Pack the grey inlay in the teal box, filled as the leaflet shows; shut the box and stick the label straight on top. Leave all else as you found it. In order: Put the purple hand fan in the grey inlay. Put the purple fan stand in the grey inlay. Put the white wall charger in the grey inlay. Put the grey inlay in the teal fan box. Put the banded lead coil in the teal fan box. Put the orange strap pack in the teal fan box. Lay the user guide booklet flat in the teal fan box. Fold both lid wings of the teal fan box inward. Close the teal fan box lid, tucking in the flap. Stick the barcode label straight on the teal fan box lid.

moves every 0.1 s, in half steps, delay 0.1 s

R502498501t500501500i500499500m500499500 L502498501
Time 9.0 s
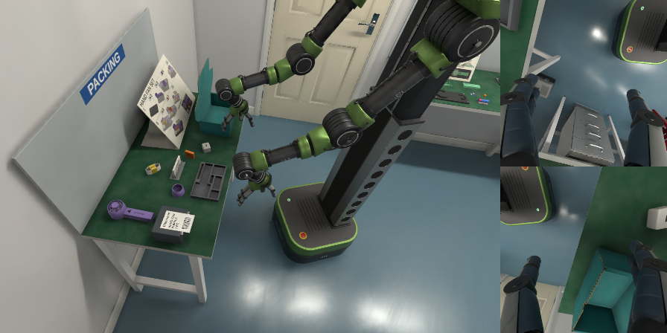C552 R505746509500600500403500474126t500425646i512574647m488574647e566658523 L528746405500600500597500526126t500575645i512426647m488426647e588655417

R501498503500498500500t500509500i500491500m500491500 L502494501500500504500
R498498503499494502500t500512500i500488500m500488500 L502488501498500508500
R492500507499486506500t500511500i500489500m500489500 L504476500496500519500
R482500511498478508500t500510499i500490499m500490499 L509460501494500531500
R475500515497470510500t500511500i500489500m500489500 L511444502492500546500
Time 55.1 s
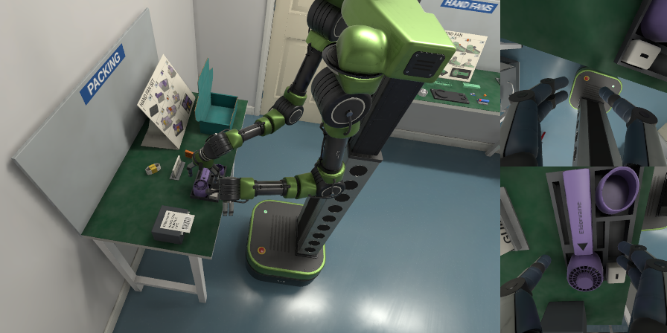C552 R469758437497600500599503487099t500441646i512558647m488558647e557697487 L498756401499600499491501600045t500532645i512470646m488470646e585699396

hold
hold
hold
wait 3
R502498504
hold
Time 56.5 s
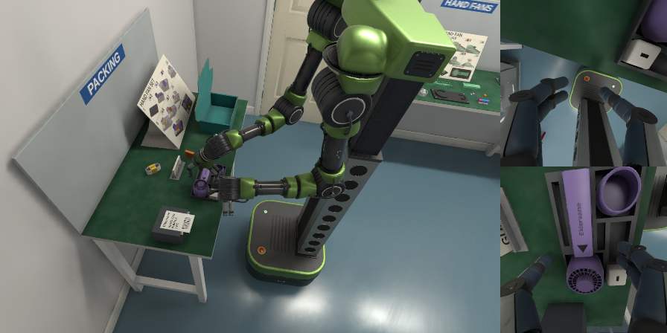C552 R469759437497600500599503487096t500443646i512556647m488557647e557697487 L498756401499600499491501600045t500532645i512470646m488470646e585699396

R503534502t500499500i500500499
R503538502i500501499
R503532499
R504522500
R503512502
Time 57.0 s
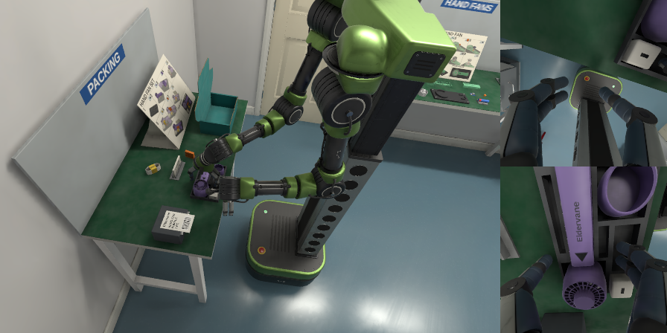C552 R469766437497600500599503487095t500443646i512555646m488556647e557697486 L498756401499600499491501600045t500532645i512470646m488470646e585699396

R502504501
hold
Rt500503500i500494501m500496500
Rt500510500m500489500
hold
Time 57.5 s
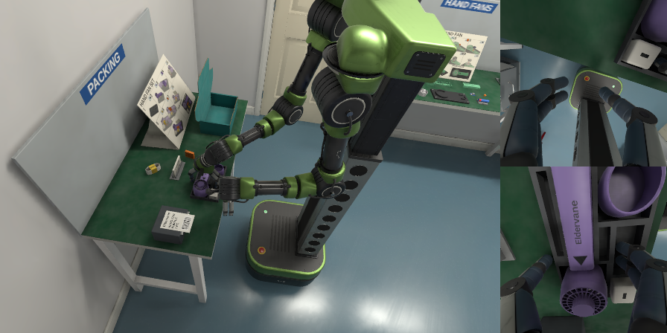C552 R470767437497600500599503487089t500446646i512553647m488553647e557697486 L498756401499600499491501600045t500532645i512470646m488470646e585699396

R502500501502502501500t500504500i500495500m500495500
Rt500498500m500501500
hold
Rt500499500i500499500m500499500
Rt500510500i500493500m500493500
Rt500519499i500486500m500486500
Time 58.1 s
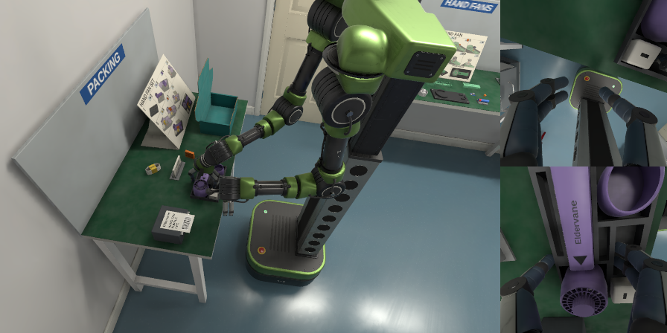C552 R470767437497600501599503486085t500448646i512550647m488550646e557697486 L498756401499600499491501600045t500532645i512470646m488470646e585699396

Rt500526497i500480499m500480499
Rt500524497m500480499
Ri500480499m500479499
Rt500520498i500482499m500481499
Rt500519498i500483499m500482499
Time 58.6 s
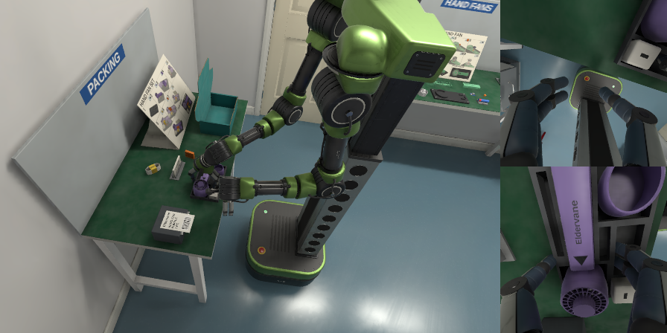C552 R470767437497600501599503486080t500451645i512549646m488549646e556697486 L498756401499600499491501600045t500532645i512470646m488470646e585699396

Rt500517499i500484500m500483500
Rt500517499i500485500m500484500
Rt500516499i500486500m500485500
R502496501i500487500m500486500
R502492501t500515500
R502484501
R502472501
R505460503499498502500t500517499
R511450509499496502500i500486499m500485499
R525444521499494502500t500518498i500485499
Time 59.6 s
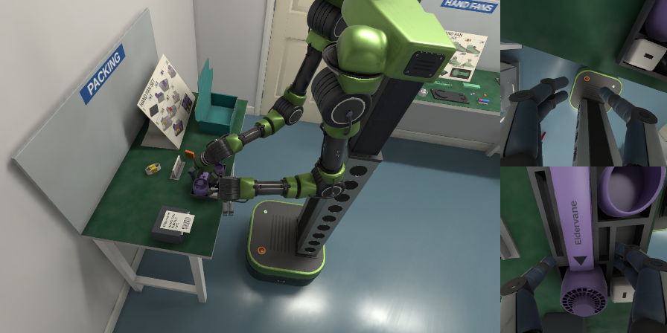C552 R470763438496600501599504487081t500451645i512549647m488549647e558697487 L498756401499600499491501600045t500532645i512470646m488470646e585699396

R538440534499490502500
R552440546501486503500t500518499
R559440553500484504500t500517499i500486499
R562438557500484504500t500516500i500487500m500486500
R565438556500484504500t500515500i500488500m500487500
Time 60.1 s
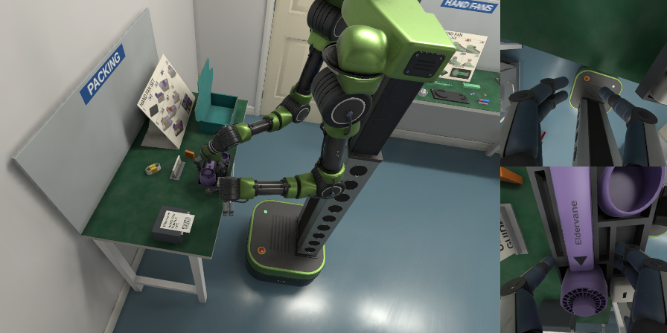C552 R479751446494600500600506496080t500451645i512549646m488549647e571700497 L498756401499600499491501600045t500532645i512470646m488470646e585699396

R565438556500484504500
R565440556501482503500
R564440558501482503500t500516499i500487499m500486499
R564440558500482504500
R563442555500484504500
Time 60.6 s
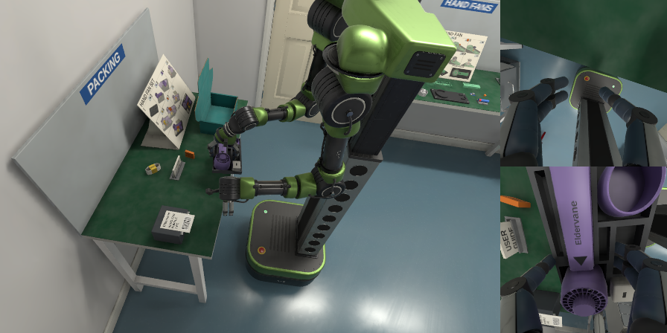C552 R492738458491600499599509508081t500451645i512549646m488549647e587700508 L498756401499600499491501600045t500532645i512470646m488470646e585699396

R557446549500486504500
R547456539501488503500
R533468526
R520480516500496500500
hold
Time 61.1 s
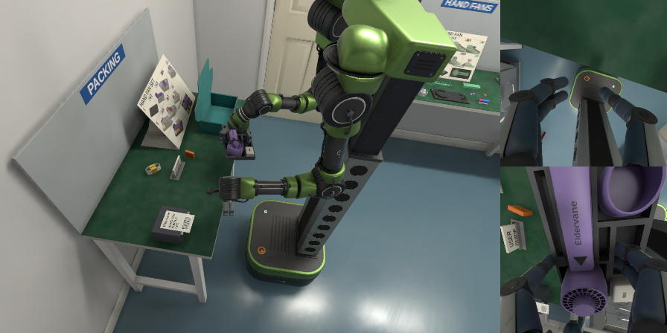C552 R502728467488599498598512517081t500451645i512549646m488549647e597698514 L498756401499600499491501600045t500532645i512470646m488470646e585699396

hold
Rt500515500i500488500m500487500
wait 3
Rt500516499i500487500m500486499
R501500498
hold
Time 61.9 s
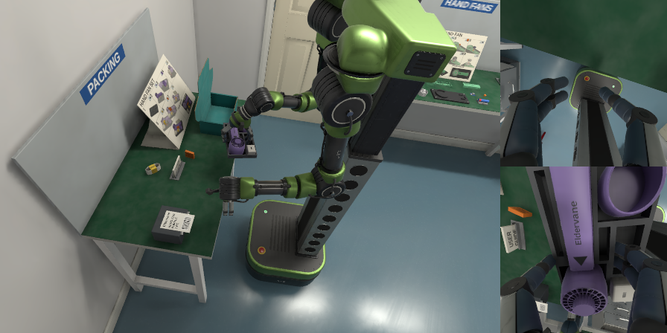C552 R503728467488599498598512518081t500451645i512549646m488549647e598698514 L498756401499600499491501600045t500532645i512470646m488470646e585699396

hold
hold
hold
B504494499
B510483497
B516470496
